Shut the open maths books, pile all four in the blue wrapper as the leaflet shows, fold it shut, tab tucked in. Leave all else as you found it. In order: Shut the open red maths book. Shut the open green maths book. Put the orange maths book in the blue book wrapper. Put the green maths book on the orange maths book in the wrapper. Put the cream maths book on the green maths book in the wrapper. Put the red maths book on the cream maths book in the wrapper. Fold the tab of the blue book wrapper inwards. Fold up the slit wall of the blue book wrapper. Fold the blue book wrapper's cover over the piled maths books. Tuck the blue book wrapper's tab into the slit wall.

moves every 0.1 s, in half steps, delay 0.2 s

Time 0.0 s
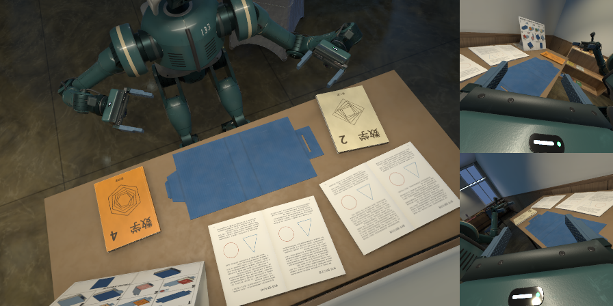C562 R416709396598506479478521405110e320748453 L548718430434507425425495566110e548765511

hold
R500496500 L500496500
R500486500e500486500 L500486500e500486500
R500472500e501470501 L500472500e500470500
R500458500e500458500 L500458500e500458500
R500448500e499452496 L500448500e504452499
R500444500e498450494 L500444500e506450498
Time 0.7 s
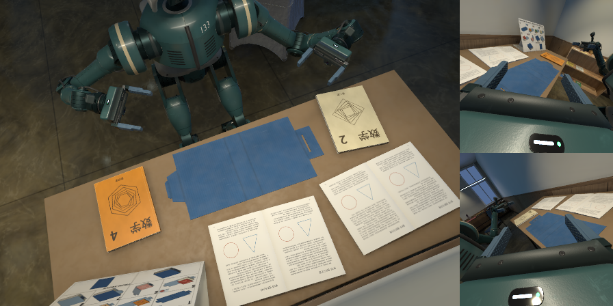C562 R416704396598506479478521405110e319743453 L548712430434507425425495566110e548760511

R500450500e500454497 L500452500e501454499
R500454500e500454500 L500454500e500456500
R500456500e500456500 L500456500e500456500
R500458500e499456501 L500458500e500456500
R500462500e500460503 L500460500e499458501
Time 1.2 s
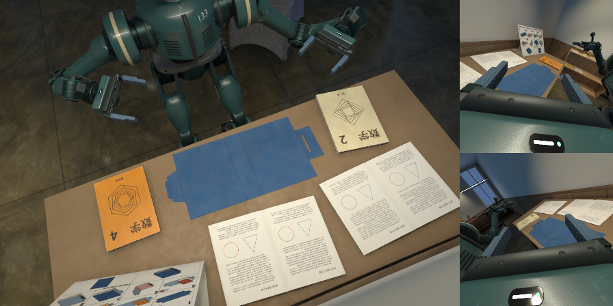C562 R416690396598506479478521405110e319730452 L548698430434507425425495566110e549748510

R500460500e501460501 L500460500e499458501
R500458500e500458500 L500458500e500458500
R500458500e500458500 L500458500e500458500
R500462500e500460503 L500462500e497460500
R500472500e502466509 L500472500e493464501
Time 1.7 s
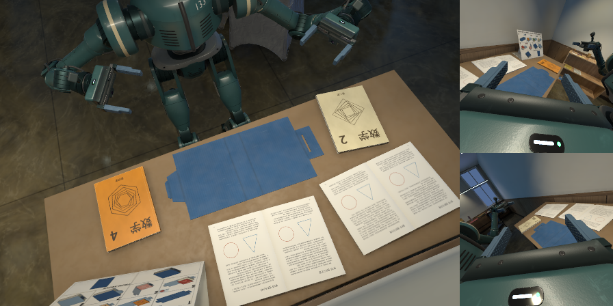C562 R416679396598506479478521405110e319719452 L548687430434507425425495566110e549737511

R501486501 L500486500
hold
hold
hold
hold
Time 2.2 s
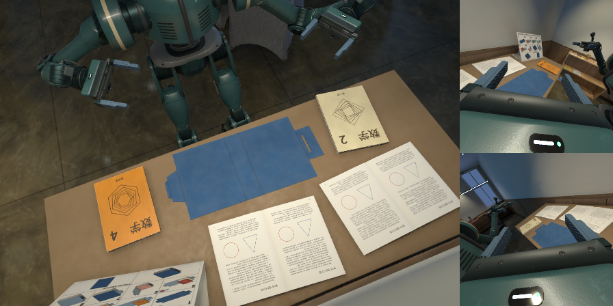C562 R416676396598506479478521405110e320715453 L548685430434507425425495566110e548732511

R503516479513502499460 L493510480508500506460
R507536454526506499460 L487522458518500511460
R512560436537508499460 L478536439526502514460
R513578430544512501460 L473544430532502515460
R511598428549514504460 L465554421537500515460
R508614428551514509460 L458560417540498515460
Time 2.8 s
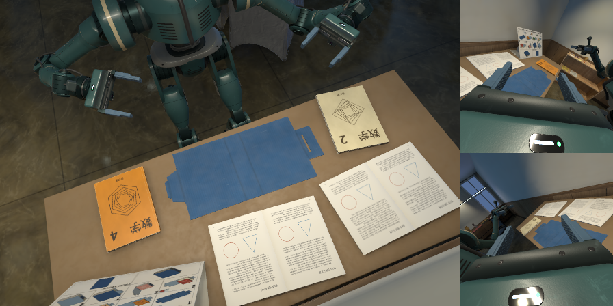C562 R418685386597510477475539411087e317709449 L545690420432512428427480565084e550730508

R504628435552514513460 L450566416543498512460e510488457
R499630445549514516460 L448572421545496508460e506490449
R495618461543512515460 L457584428543492500460
R496602474537510515460 L473594436540488494460
R509590484533506516463e518506460 L481598442538484488466
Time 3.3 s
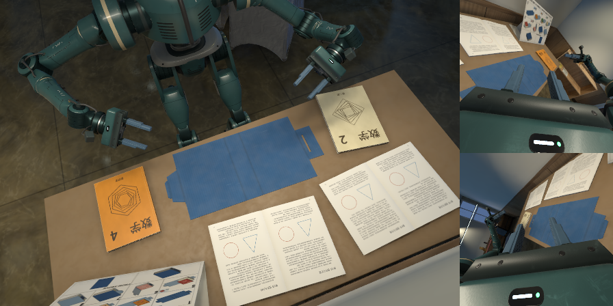C562 R419719369592531475460571442037e316697437 L532709398432533435429449549034e553727497

R523586490530502516500 L480598445538484485500
R542586492527500521500 L476598446537482481500
R553588490525498531500 L474598443537480475500
R559580482519500539500 L472596442536476468500e477500429
R558572469510504544500 L472586439535472464500e469500420
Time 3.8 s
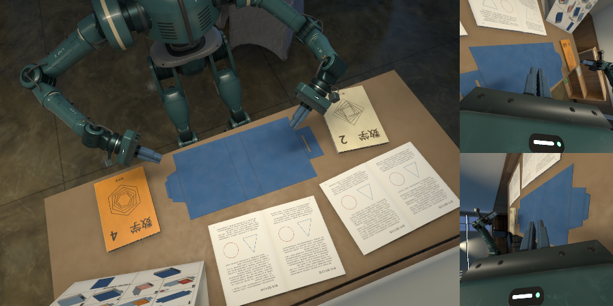C562 R427742366584553484446575463000e325706425 L525734383448563442416449520000e552726485

R552554451497510548500 L474570438528470459500e464496417
R546536435487514552500 L477548438520470456500e460490416
R537510421477518550500 L481524442512470457500
R532488418470522545500 L485506447504470459500
R523470423468522536500 L487492455498474464500
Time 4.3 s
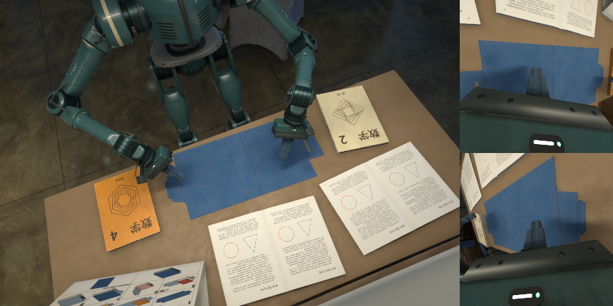C562 R439754355557579479419549468000e348714406 L519750368484585450403477491000e542724465

R516464437470520527500 L488484465496480471500
R508472461481514514500 L491486478495488483500e486486472
R502490485491506505500 Le499490490
R500498497
L500500500
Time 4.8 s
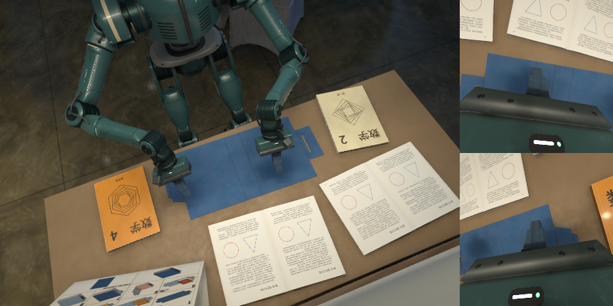C562 R444748339531583454406521474000e361713399 L516748359514585449404500473000e536721455

R500500500
B504503500
B511509500
B521517499
B530523499
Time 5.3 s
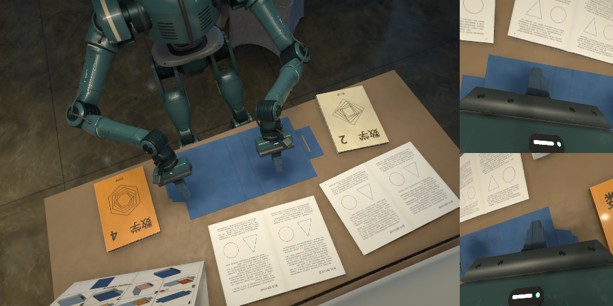C562 R446748338531583453406521474000e362713398 L518748358514585449404500473000e538721454

B538529499
B542532499
B544534498
B544534498
B541532499
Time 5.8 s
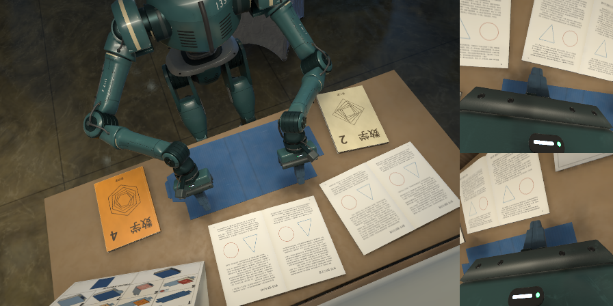C562 R468748324531583453406521474000e383713385 L541748343514585449403500474000e559721441

B536528499
B529522499
B520516499
B511508500
hold
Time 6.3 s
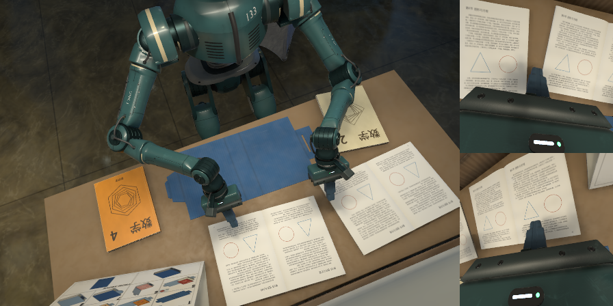C562 R484748313531583453405521475000e401713374 L556748333513585449403499474000e577721429

hold
hold
hold
hold
hold
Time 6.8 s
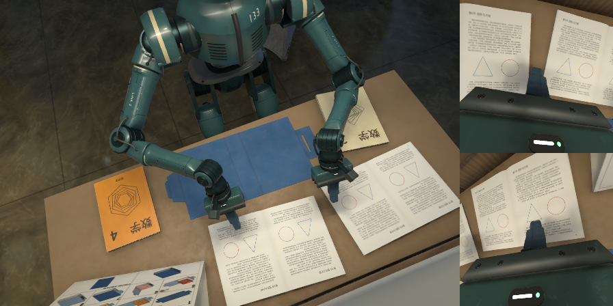C562 R485748313531583453406521475000e402713373 L557748333513585449403500474000e578721428

R513516475
R526532450
R533542438
R530544441
R526540448
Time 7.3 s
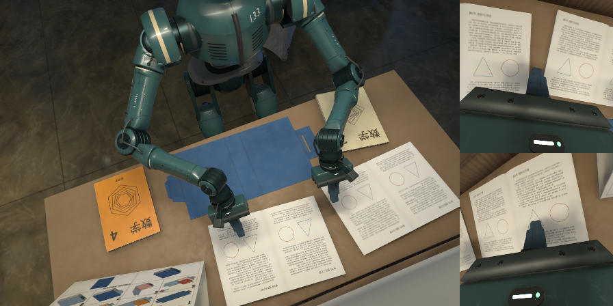C562 R490754303531583454406521475000e409714371 L557748332513585449403500474000e578721428

R519534459
R514528474
R508522485
R505518493
R500516497
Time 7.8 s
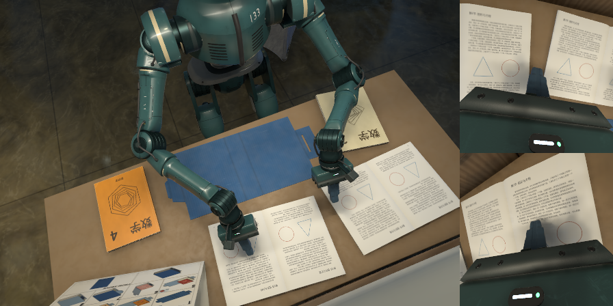C562 R494762296531583453406521475000e419715370 L557748332513585449403500474000e578721428

R500516500
R500516500
R501516501
R500514500
R499514501
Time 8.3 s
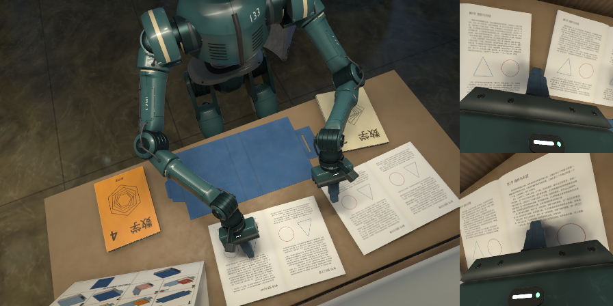C562 R494765295531583453406521475000e420716370 L557748332513585449403500474000e578721428

hold
hold
hold
R508514503 L506506486
R517512507 L513512472
R526512509 L516514467
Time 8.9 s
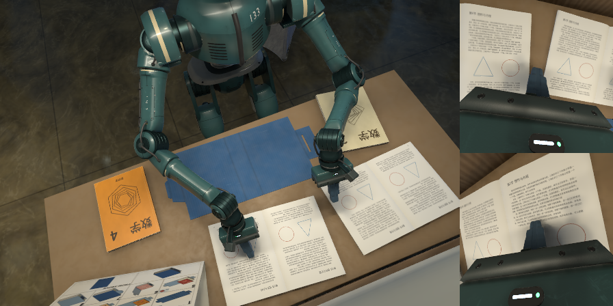C562 R494765295531582452406521475000e420716370 L558748331513585449403500474000e578721428

R524510508 L517514468
R518510508 L516514467500502500500
L515514468
L510508481
hold
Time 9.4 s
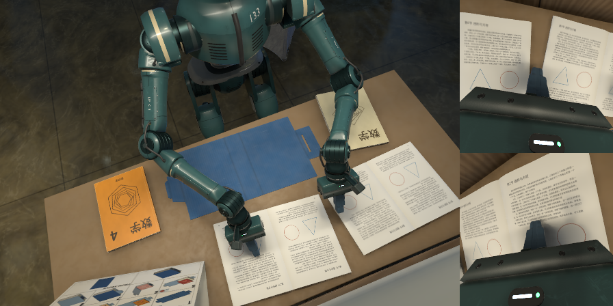C562 R498765296531582452405520475000e423717370 L561752323513585449403500475000e575718423

hold
L502524485e498490491
L503546470e487488482
L503552470
L500544479
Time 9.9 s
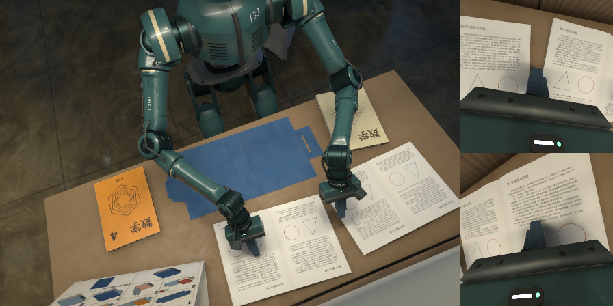C562 R498765296531582452405520475000e423717370 L562757320513585449403500475000e573716421

L501532486499502499500
L500526492
L500522497
L500520500
L500518500
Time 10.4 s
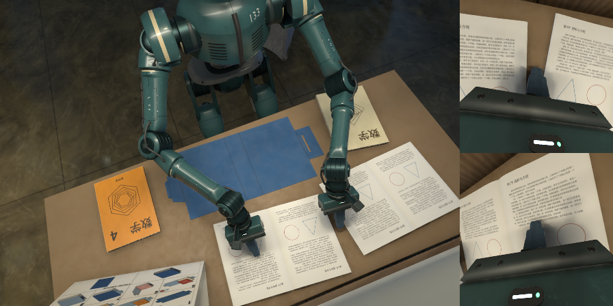C562 R498765296531582452405521475000e423717370 L562765316513585448403500476000e569717419

L500518500
L500512500
hold
hold
R504516502 L495504497
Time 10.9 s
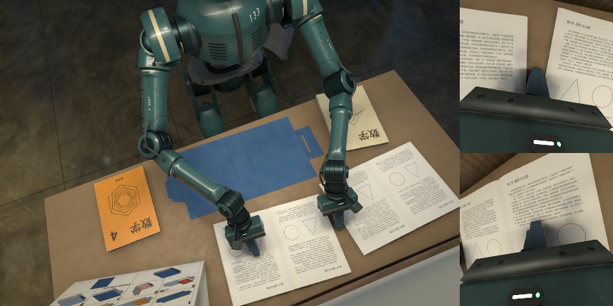C562 R498765296531582452405521475000e423717370 L562767316513584448403500476000e569718419

R504522502 L488502495e498490491
R503524503 L481502493e496488490
L482502492e496490490
L490502495
L493502495501500501500
hold
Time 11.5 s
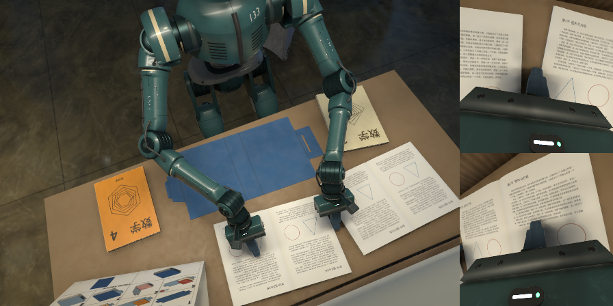C562 R498765296531582452405521475000e423717370 L559767316514584448403501475000e568716417

hold
L490494495
L489486494
L486472494
L483458493
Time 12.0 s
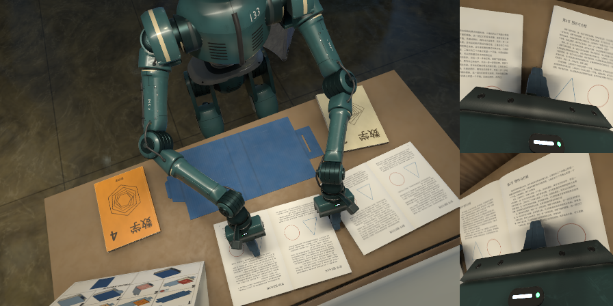C562 R498765296531582452405521475000e423717370 L559766316514585449403501475000e568715417

L479442492498502504500
L472432490497502508500
L462422488495502515500
L451416484494502524500
L440420481493502531500
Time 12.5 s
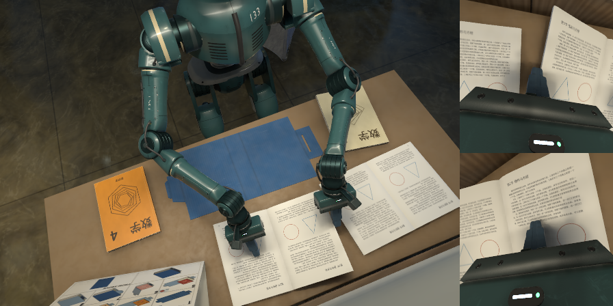C562 R498765296531582452405520475000e423717370 L556749315510585448403496475000e571711416

L430428479491502535500
L423438477489502536500
L416446475491502535500
L416458475491502535500
R503520503 L431460476491500535500
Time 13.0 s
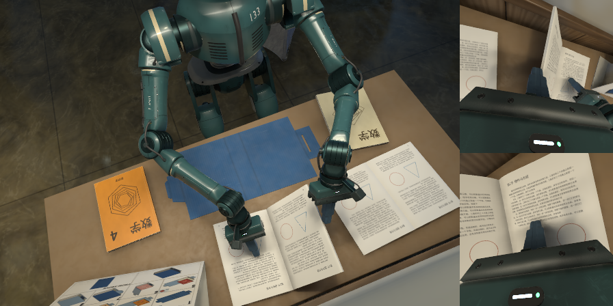C562 R498765296531582451405520475000e423717370 L540732311488581442408470476000e569707413

R501506501 L437470481493500531500
R499488501504500499500 L442478482493500525500
R485468508505500490500 L446484484493500519500
R470450511507500481500 L448486487495500515500
R466446519509500474500 L448490487
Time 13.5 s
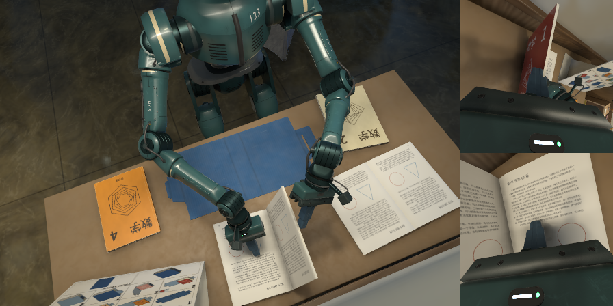C562 R497762297533582453406523475000e421716370 L524725307469571437418446479000e563708410

R476442521509500468500 L448496487
R489442526509500468500 L450500486
R498444528509500468500 L450500486
R507448529509500468500 L450502489
R511450530509500468500 L452502489
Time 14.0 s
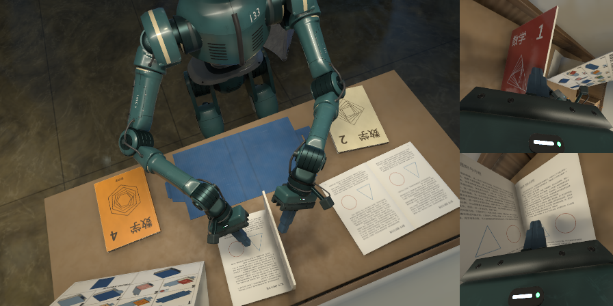C562 R492747303553574459416549478000e406716374 L511723303467570437420443480000e554705406

R515450532508500466500 L458494489499500501500
R512454529507500469500 L466484492500500500500
R495476515505500482500 L491486511502500496500
R469504498502500496500 L515490529502500490500e519514510
R448526487498500507500 L537500547505500482500
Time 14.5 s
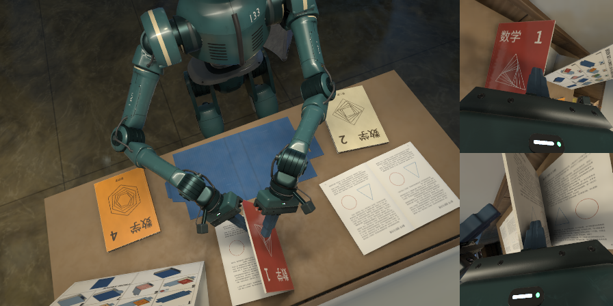C562 R494736309570561463431570482000e399717378 L502721302467570437420444480000e548702404

R436536482495498515500 L545504559507500475500
R430548482495500521500 L545520556509500468500
R432558483494500524500 L541538546511500464500
R441568485495500521500 L534558532511500461500
R451574487496500520500 L526566520511502461500
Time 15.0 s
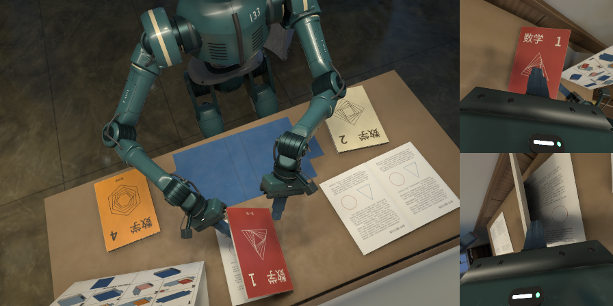C562 R476748305561569461421557479000e392716381 L513726316488580442408469476000e558706408

R465572491496500517500 L518568511511500464500
R475564493495500515500 L512560505510500469500
R483548496496500514500 L510548502507500475500e488486489
R489528497496500514500 L507534502505500482500
R489514497 L506518500
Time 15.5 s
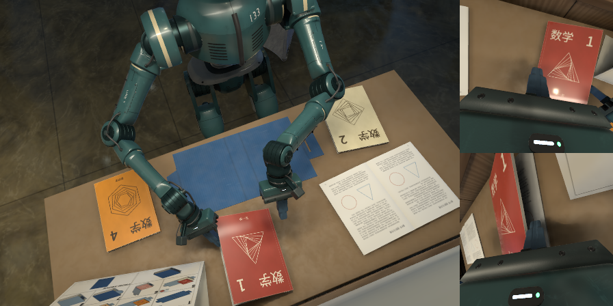C562 R469763303551575458414546477000e391718383 L516740318510585448403496476000e555706407

R490508498
R490506498 L500502500500500500500
R493504498
R493502498
R493502498
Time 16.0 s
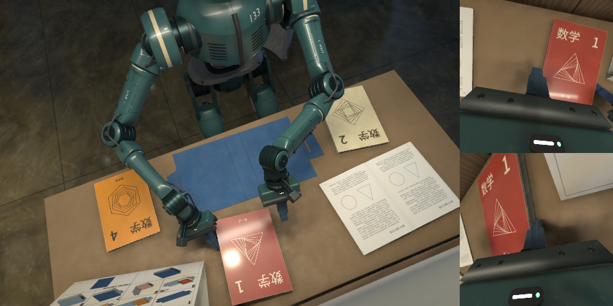C562 R466766302548577458412543477000e391718383 L517743318513585449403500475000e555705406

R493500498
R493500498
R490500498
R489502497
hold
